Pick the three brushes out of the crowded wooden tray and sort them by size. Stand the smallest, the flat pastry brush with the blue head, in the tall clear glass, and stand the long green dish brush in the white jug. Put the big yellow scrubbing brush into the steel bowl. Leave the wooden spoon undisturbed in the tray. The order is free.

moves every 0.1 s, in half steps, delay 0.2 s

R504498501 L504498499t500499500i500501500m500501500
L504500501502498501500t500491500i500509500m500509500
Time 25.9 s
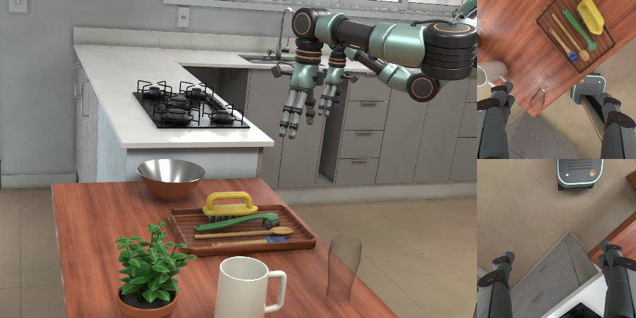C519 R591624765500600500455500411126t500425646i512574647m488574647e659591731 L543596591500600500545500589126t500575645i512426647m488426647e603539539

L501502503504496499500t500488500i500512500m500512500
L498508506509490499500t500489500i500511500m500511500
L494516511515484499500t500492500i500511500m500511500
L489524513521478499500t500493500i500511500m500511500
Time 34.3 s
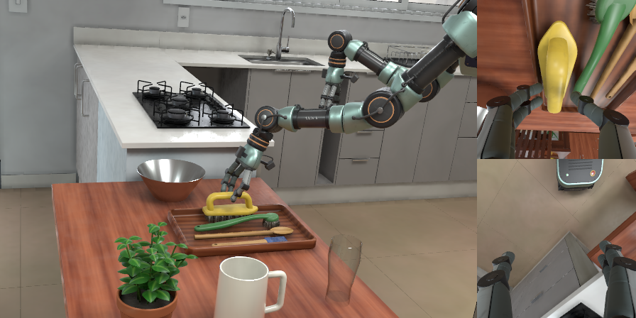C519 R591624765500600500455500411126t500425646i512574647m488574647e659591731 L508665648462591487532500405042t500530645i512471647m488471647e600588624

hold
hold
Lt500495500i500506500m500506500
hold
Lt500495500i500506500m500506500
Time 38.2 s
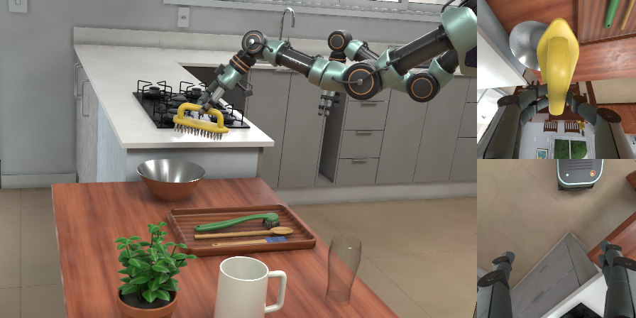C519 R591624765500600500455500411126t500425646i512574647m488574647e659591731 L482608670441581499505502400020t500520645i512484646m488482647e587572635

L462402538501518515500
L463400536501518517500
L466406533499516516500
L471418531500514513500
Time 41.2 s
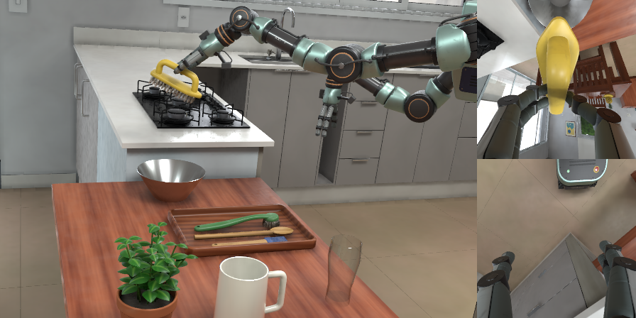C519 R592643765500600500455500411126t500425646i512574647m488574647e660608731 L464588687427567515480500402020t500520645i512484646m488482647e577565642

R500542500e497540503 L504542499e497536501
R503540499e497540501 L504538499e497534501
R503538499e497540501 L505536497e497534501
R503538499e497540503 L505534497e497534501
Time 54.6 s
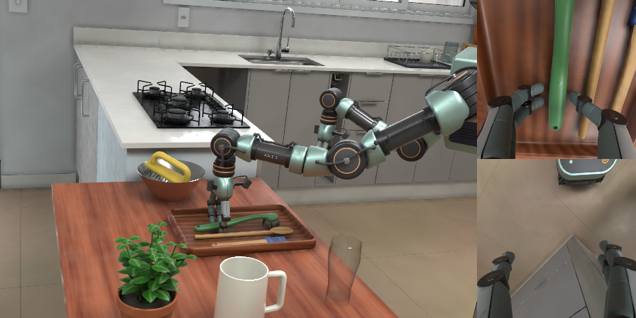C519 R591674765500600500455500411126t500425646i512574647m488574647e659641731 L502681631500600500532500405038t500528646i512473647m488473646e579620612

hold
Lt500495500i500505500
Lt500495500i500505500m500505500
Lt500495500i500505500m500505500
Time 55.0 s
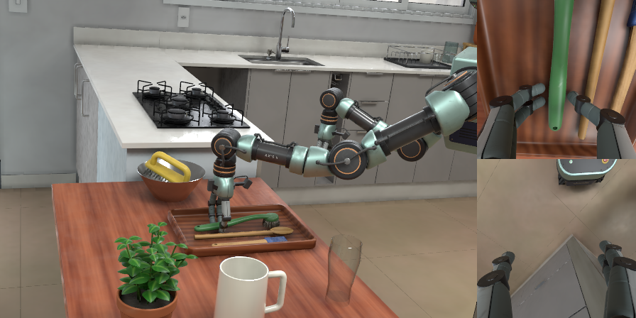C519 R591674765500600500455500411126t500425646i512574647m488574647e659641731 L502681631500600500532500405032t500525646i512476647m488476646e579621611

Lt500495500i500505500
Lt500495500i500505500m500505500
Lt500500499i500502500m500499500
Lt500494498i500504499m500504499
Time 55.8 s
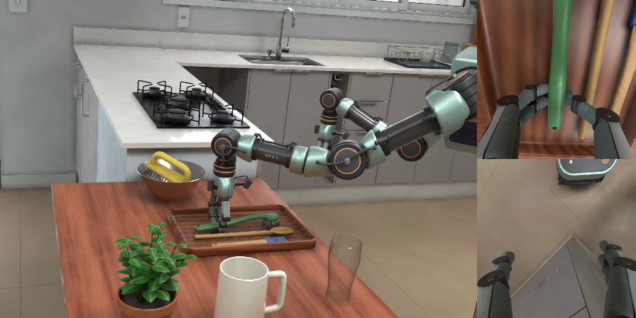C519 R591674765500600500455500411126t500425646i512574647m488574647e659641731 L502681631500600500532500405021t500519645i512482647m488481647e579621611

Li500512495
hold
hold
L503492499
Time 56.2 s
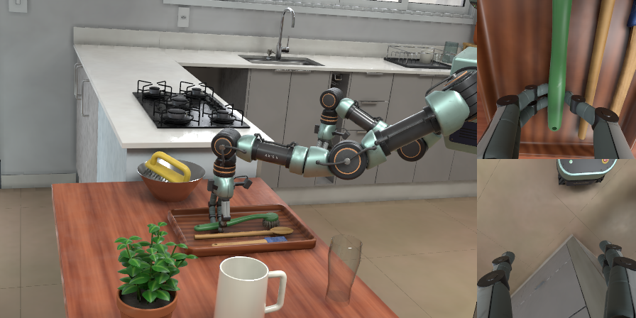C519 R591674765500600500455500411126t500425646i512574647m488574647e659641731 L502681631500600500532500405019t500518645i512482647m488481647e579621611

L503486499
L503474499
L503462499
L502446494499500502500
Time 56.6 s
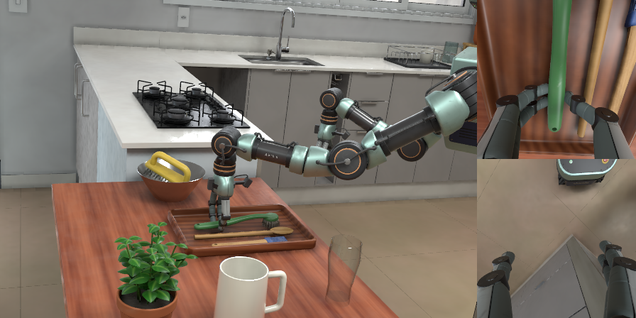C519 R591674765500600500455500411126t500425646i512574647m488574647e659641731 L502680630500600500532500405019t500518645i512482647m488482646e580621611

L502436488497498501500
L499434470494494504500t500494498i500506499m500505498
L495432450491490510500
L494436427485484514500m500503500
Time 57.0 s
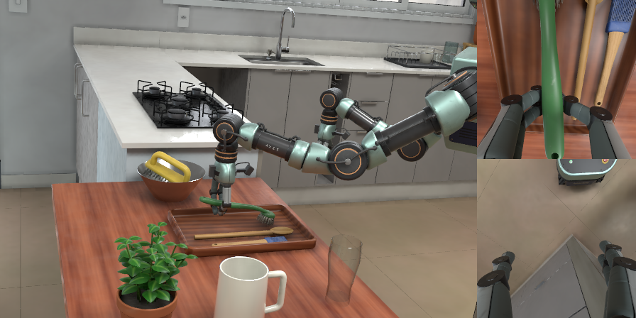C519 R591674765500600500455500411126t500425646i512574647m488574647e659641731 L502669629499600499533499405000t500504640i512493642m488493643e579621610

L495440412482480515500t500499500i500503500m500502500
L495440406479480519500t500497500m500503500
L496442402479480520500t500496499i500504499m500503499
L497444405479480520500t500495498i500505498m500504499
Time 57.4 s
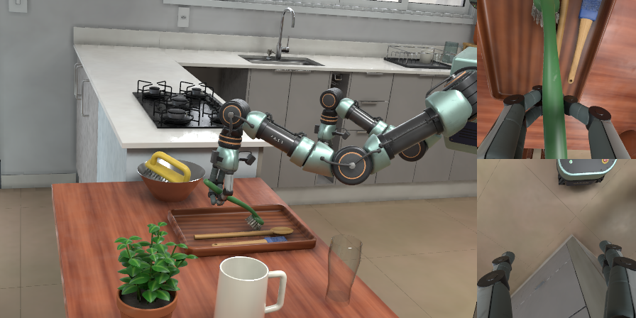C519 R591674765500600500455500411126t500425646i512574647m488574647e659641731 L500657613489599488544493410000t500504641i512494643m488494643e580621602

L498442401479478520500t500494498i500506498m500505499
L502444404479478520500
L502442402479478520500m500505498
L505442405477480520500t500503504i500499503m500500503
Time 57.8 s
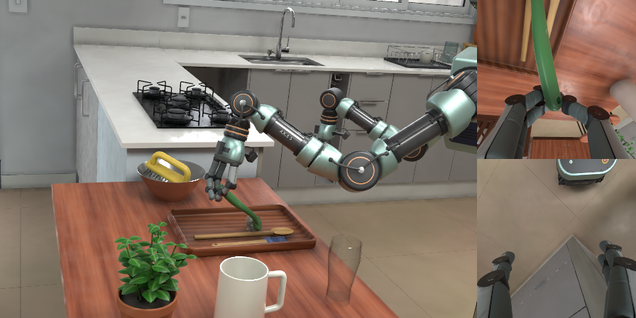C519 R591674765500600500455500411126t500425646i512574647m488574647e659641731 L498647595479594473556489418000t500503641i512495644m488495644e582621590

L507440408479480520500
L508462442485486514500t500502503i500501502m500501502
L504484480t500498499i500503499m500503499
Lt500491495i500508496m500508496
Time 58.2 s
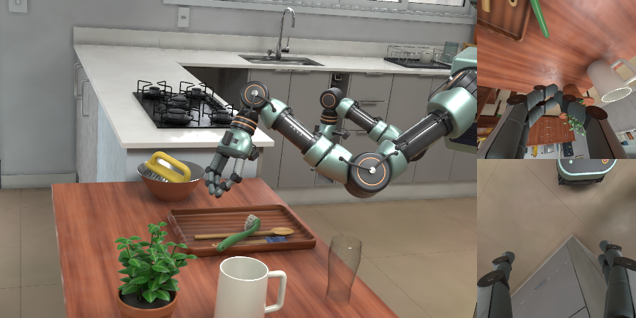C519 R591674765500600500455500411126t500425646i512574647m488574647e659641731 L499633572471584454571486431000t500505645i512494647m488494647e584619578

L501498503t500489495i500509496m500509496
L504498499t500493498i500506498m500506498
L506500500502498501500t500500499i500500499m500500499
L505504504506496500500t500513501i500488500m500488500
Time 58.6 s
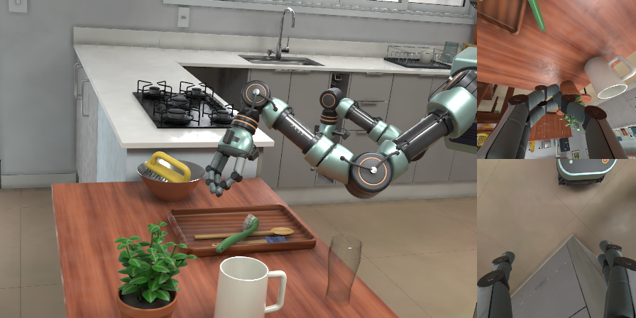C519 R591674765500600500455500411126t500425646i512574647m488574647e659641731 L499633572471583452572486432000t500503644i512496646m488496646e584618577

L503514509511494497500t500523501i500481500m500481500
L503522516518490495500t500523502i500479501m500479501
L506530521523486493500
L509536524528482492500
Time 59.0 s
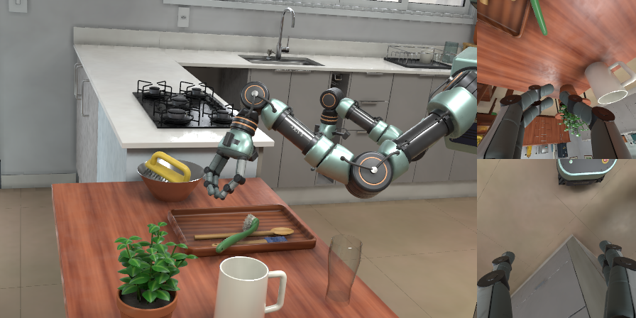C519 R591674765500600500455500411126t500425646i512574647m488574647e659641731 L499635573473586456574489433017t500518645i512484646m488484646e584618577

L510536526528480492500
L512536527530480491500
L514536530531480489500
L514534528529480488500
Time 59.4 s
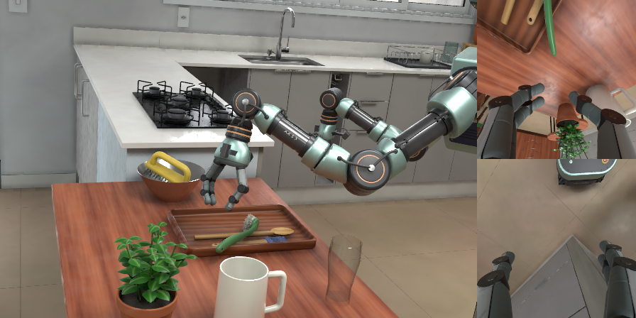C519 R591674765500600500455500411126t500425646i512574647m488574647e659641731 L501643578483594471581496442037t500528646i512473647m488474647e583617578

L514534530527480488500
L514532528526480490500
L513530525524482491500
L512526521521484492500
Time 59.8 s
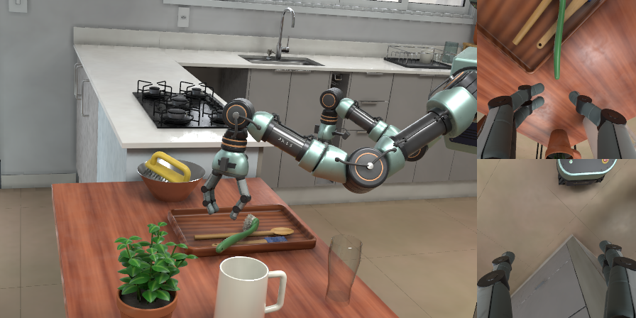C519 R591674765500600500455500411126t500425646i512574647m488574647e659641731 L503651584495599489589500454038t500528646i512473647m488473647e582616578

L510516516515488492500
L508508509510492495500
L504502506
L504500501
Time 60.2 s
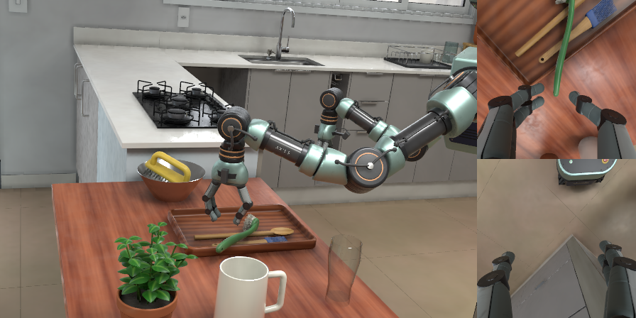C519 R591674765500600500455500411126t500425646i512574647m488574647e659641731 L505657589501600502593500464038t500528646i512473647m488473647e582616578

hold
hold
L504506501
L504516501
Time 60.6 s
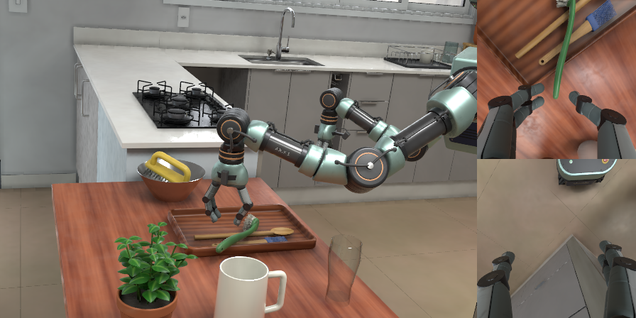C519 R591674765500600500455500411126t500425646i512574647m488574647e659641731 L505657589501600504594500465038t500528646i512473647m488473647e582616578

L506534502497500501500
L506546502
L506556502497500501500
L506556502497500501500
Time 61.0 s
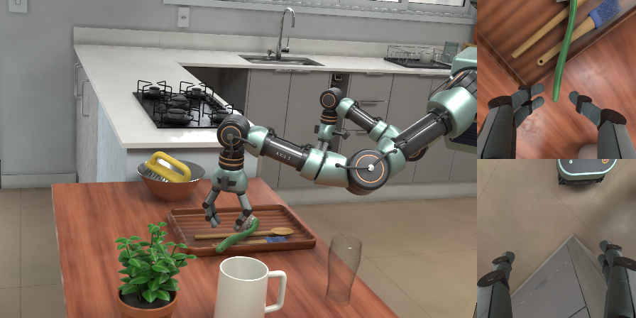C519 R591674765500600500455500411126t500425646i512574647m488574647e659641731 L505662589501600502594500465038t500528646i512473647m488473647e583617578

L504548501
L504532501
L504518501
L504508501
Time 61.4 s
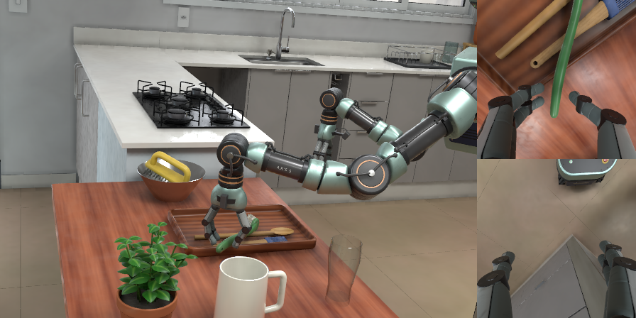C519 R591674765500600500455500411126t500425646i512574647m488574647e659641731 L506673589501600501594500465038t500528646i512473647m488473647e585621580

L502502501
hold
L502496501
hold
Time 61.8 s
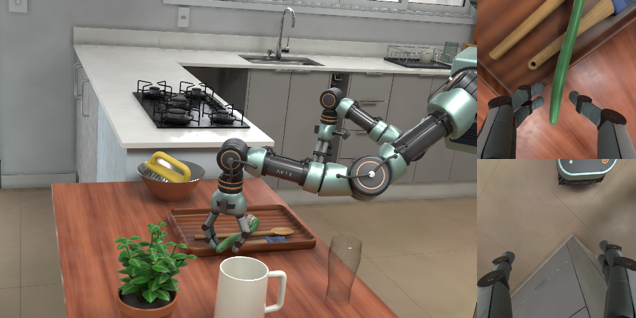C519 R591674765500600500455500411126t500425646i512574647m488574647e659641731 L506676589501600501594500465038t500528646i512473647m488473647e585622581

Lt500495500i500504500m500505500
L502496501500506500500t500494500i500505500m500506500
L502496501500510500500t500494500i500505500
L504498501500508500500t500494500i500505500m500506500
Lt500494500i500505500m500506500
Lt500494500i500505500m500506500
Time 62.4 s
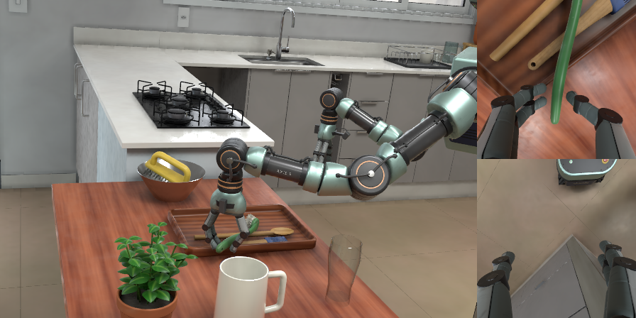C519 R591674765500600500455500411126t500425646i512574647m488574647e659641731 L506676589501600501592500461028t500523646i512477647m488478647e585621581

Lt500494500i500505500m500506500
Lt500494500i500505500m500506500
Lt500494500i500505500m500506500
Lt500499499i500505500m500501499
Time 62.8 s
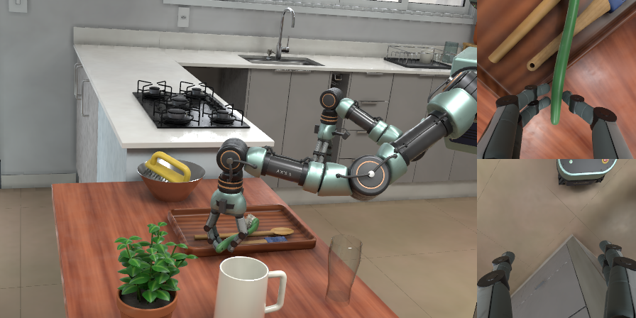C519 R591674765500600500455500411126t500425646i512574647m488574647e659641731 L506676589501600501592500460015t500516646i512483647m488485647e585622581

Lt500497499i500501500m500503499
Lt500491496i500505498m500508497
Lt500484493i500509496m500513495
Lt500480490i500513494m500516493
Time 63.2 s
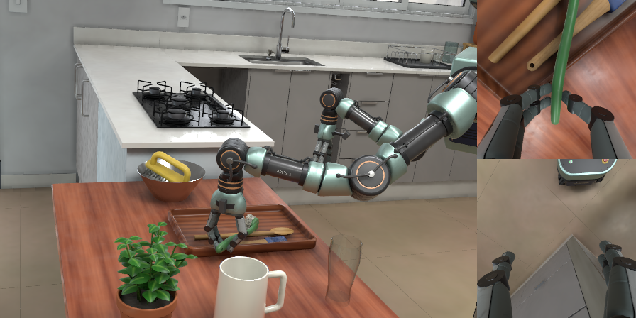C519 R591674765500600500455500411126t500425646i512574647m488574647e659641731 L506676589501600501592500460012t500515646i512486647m488486647e585622581

Lt500481491
Lt500482492
R502494501 L502490501
R502484501e497484501 L502482501e499486504
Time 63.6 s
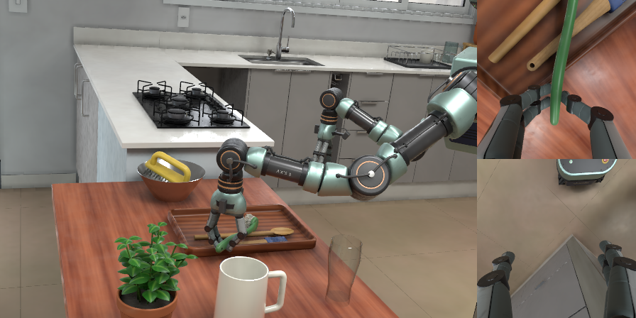C519 R591674765500600500455500411126t500425646i512574647m488574647e659641731 L506676589501600501592500460009t500512645i512487646m488487647e585622581

R502474501e497472501 L502472501e499472504
R504464501e500462500 L504462501e499462504
R504458499e499458502 L504454501e499458504
R504448501e495454503 L504446501e497454501
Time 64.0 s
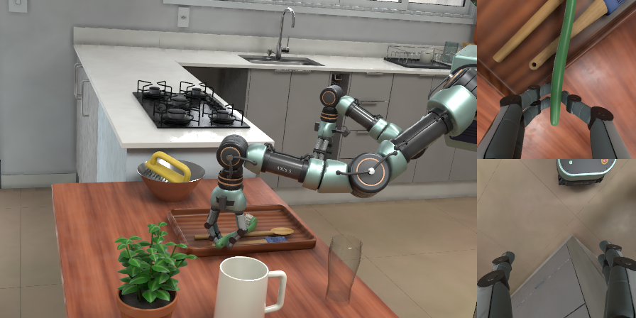C519 R591671765500600500455500411126t500425646i512574647m488574647e659638731 L506673589501600501592500460009t500512645i512486646m488487647e585619581

R502446501e495452503 L502444501e497454501
R502448501e495454503 L502446501e497454501
R502456501e497456501 L502452501e497456503
R502456501e497456501 L504454501e499456504
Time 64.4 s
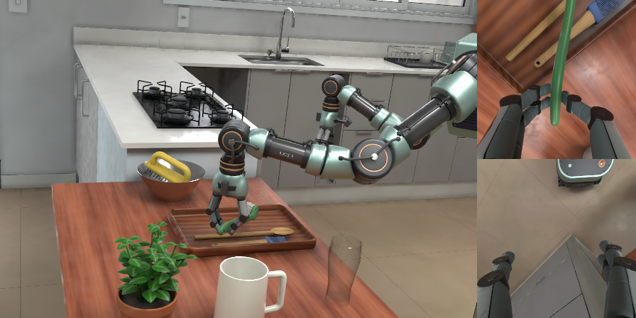C519 R591661765500600500455500411126t500425646i512574647m488574647e659630731 L506663589501600501592500460009t500512645i512486646m488487647e585610581

R502456501e497454501 L504454501e499456504
R504456501e497456501 L504456501e499456504
R504458501e497456501 L504456501e497458503
R504458501e497456501 L504456501e499458504
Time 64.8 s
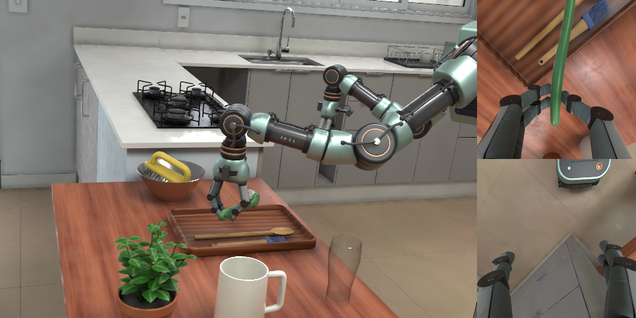C519 R591652765500600500455500411126t500425646i512574647m488574647e658621731 L506654589501600501592500460009t500512645i512486646m488487647e585601580

R502454501e497454501 L502452501e497456503
R502456501e497456501 L503454499e497456503
R502458501e497456501 L504456499e497456503
R504456501e497456501 L504454501e499456504
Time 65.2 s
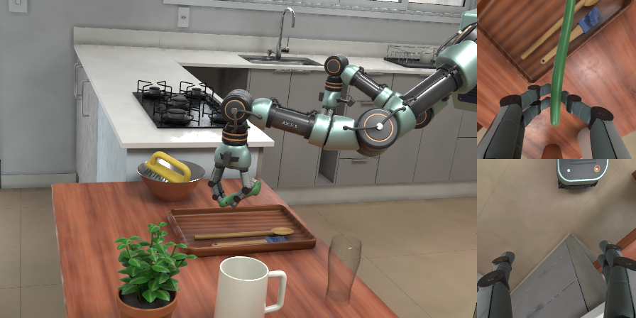C519 R591643765500600500455500411126t500425646i512574647m488574647e658612731 L506645589501600501592500460009t500512645i512486646m488487647e585593580

R504458499e497456501 L504456501e498456506
R504458501e497456501 L504456501e496456505
R502458501e497456501 L504456501e498456506
R502456501e497456501 L502454501e496456505
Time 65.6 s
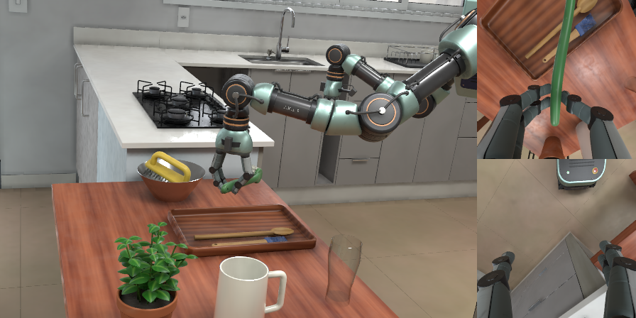C519 R591634765500600500455500411126t500425646i512574647m488574647e659603731 L506636589501600501592500460009t500512645i512486646m488487647e585584580

R502456501e497456501 L502454501e496456505
R504456501e497456501 L504454501e497456503
R504456501e497456501 L504454501e499458504
R504456501e497456501 L504454501e499456504
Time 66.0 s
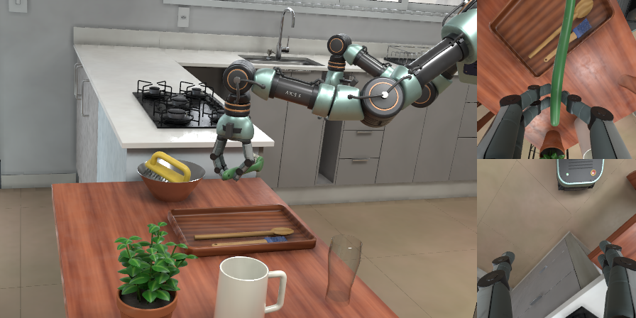C519 R591626765500600500455500411126t500425646i512574647m488574647e658594731 L506628589501600501592500460009t500512645i512486646m488487647e585575580

R504458501e497456501 L504456501t500483492i500514494m500514495e496456505
R504466501e500458500 L504462501e498458506
R504476499e501464498 L504472501e498464508
R503486499e500478500 L504484501e498478506
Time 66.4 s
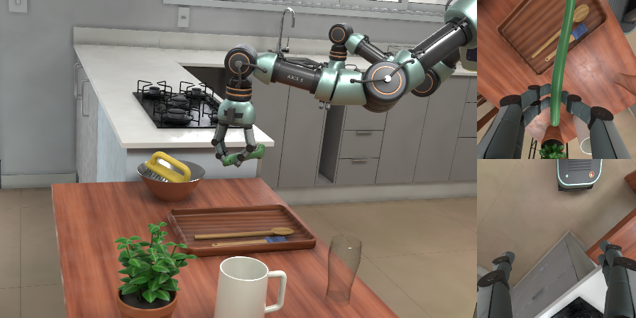C519 R591617765500600500455500411126t500425646i512574647m488574647e659586731 L506619589501600501592500460009t500512645i512486646m488487647e585566580

R502494501
hold
hold
hold
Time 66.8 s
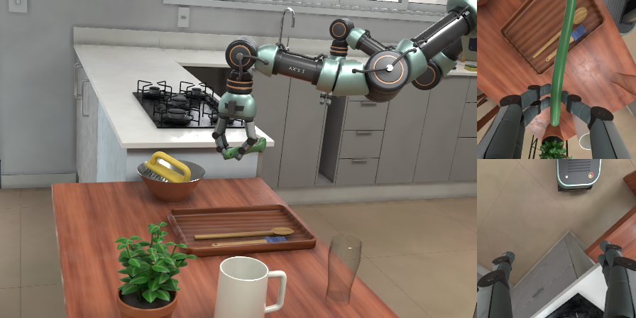C519 R591614765500600500455500411126t500425646i512574647m488574647e659581731 L506616589501600501592500460009t500512645i512487646m488487647e585562581

hold
L505492491497502503500
L504488480492502506500
L504482461487502508500
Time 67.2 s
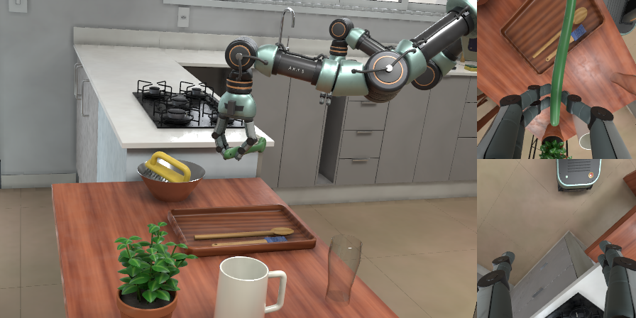C519 R591614765500600500455500411126t500425646i512574647m488574647e659581731 L506616589501600501592500460009t500512645i512487646m488487647e585562581

L503478444479504512500
L504470428474504517500
L505468420469506519500
L504464415467506519500
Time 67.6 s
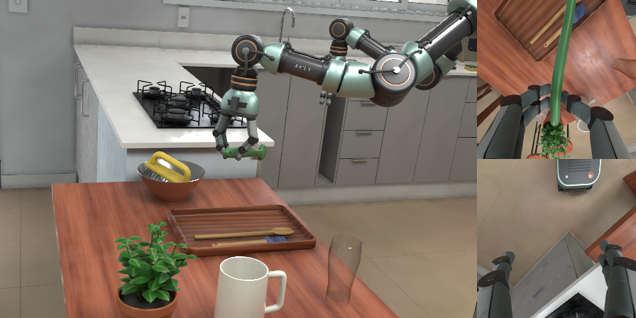C519 R591614765500600500455500411126t500425646i512574647m488574647e659581731 L505613580493599489590502457009t500512645i512487646m488487647e588562576

L505466418467506519500
R504498501 L507464418467506519500
L508464416465506518500
L506464416465506518500
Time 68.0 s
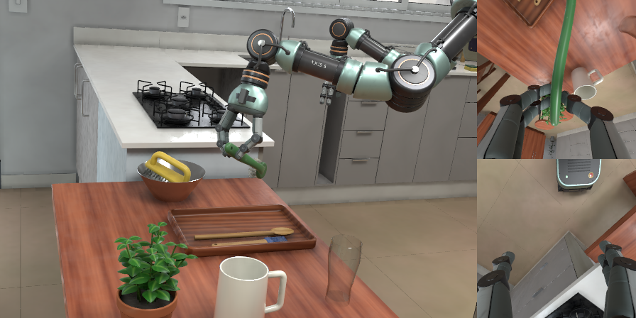C519 R591614765500600500455500411126t500425646i512574647m488574647e659581731 L505606562479592467588503453009t500512645i512487646m488487647e594561565

L505464418465508518500
L505466418467508517500
L506466416465508518500
L506468416465506518500
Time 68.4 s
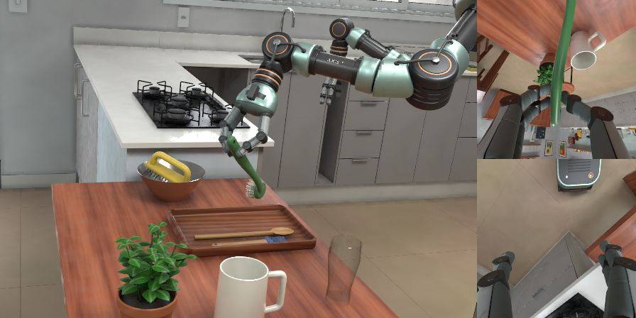C519 R591614765500600500455500411126t500425646i512574647m488574647e659581731 L506599544465577447585502448009t500512645i512487646m488487647e601556553

L507472414465506516500
L507478412465508516500
L512486411465508516500
L514494423470508514500
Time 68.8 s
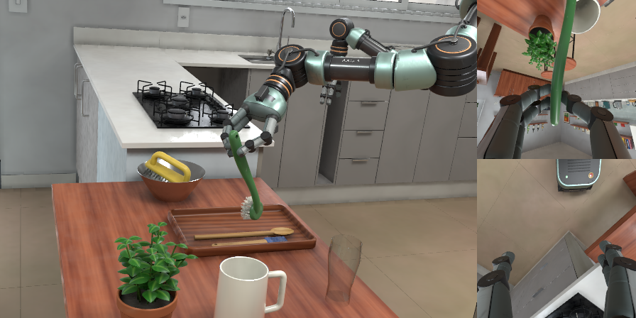C519 R591614765500600500455500411126t500425646i512574647m488574647e659581731 L506593525454557432582498443009t500512645i512487646m488487647e607547543

L515500435475508511500
L513504452482506509500
L511502472489504507500
L508500488495502503500
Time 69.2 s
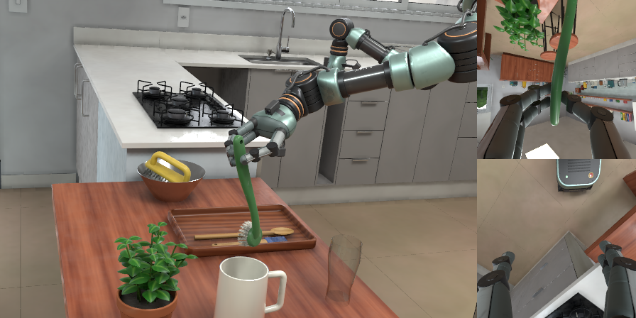C519 R591614765500600500455500411126t500425646i512574647m488574647e659581731 L507592510445538425579494439009t500512645i512487646m488487647e611539537

hold
hold
hold
hold
hold
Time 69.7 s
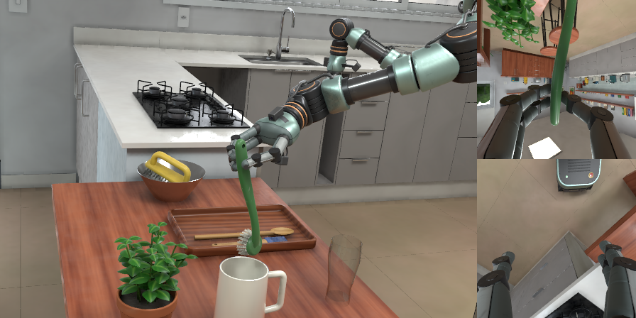C519 R591614765500600500455500411126t500425646i512574647m488574647e659581731 L508593507444534425578493438009t500512645i512487646m488487647e612539537

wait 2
L504502499
L503512497
L501534496
L501552498
L502570501
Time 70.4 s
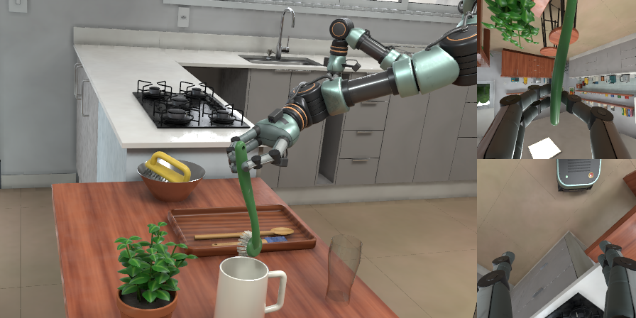C519 R591614765500600500455500411126t500425646i512574647m488574647e659581731 L508594507444534425579493438009t500512645i512487646m488487647e612541537

L504580501
L504582501t500484493i500515493m500515494
L504582501
L504582501
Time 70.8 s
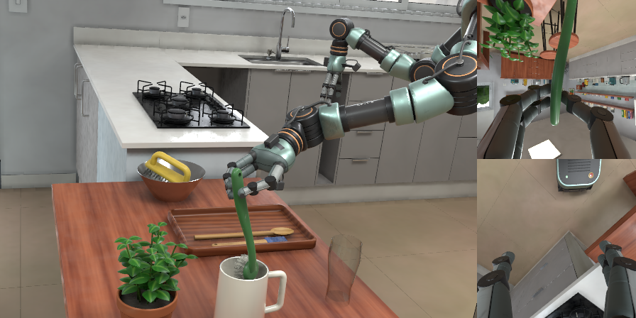C519 R591614765500600500455500411126t500425646i512574647m488574647e659581731 L507609506444534425579493439009t500512645i512487646m488487647e614558546

L503578503
L503564503
L503548503
L504530501
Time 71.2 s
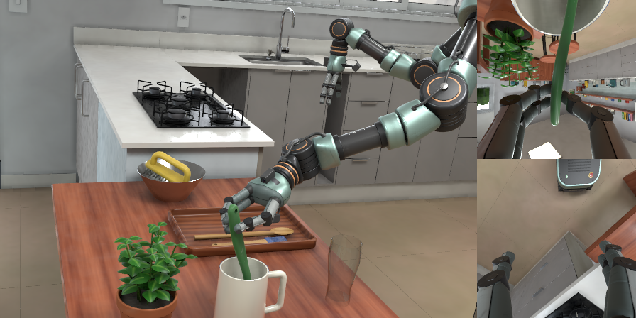C519 R591614765500600500455500411126t500425646i512574647m488574647e659581731 L507626506444534425579493439009t500513646i512487646m488487647e611569558

L504512501
hold
hold
L504496499
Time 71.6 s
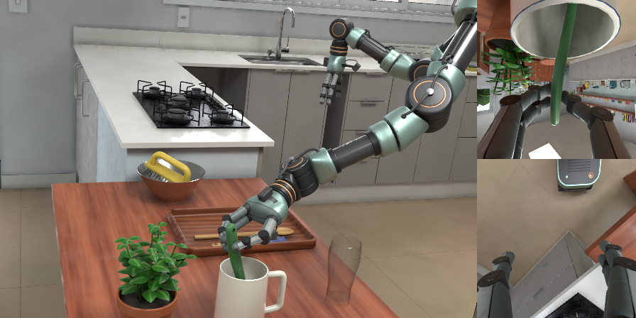C519 R591614765500600500455500411126t500425646i512574647m488574647e659581731 L507634507444534425578493438009t500513646i512487646m488487647e607572565

hold
Lt500487495i500511495m500511496
Lt500496499i500504499m500504499
L504494501t500501500i500499500m500499500
